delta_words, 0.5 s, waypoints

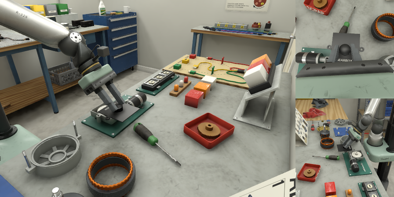R -96 311 527, 57 78 -27, -42 0 -91, 33. Base. Camera 415, 0 48 88, 100 0 0

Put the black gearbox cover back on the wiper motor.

R left 47 down 11 away 69 tipaway 0 close 6 B500500500
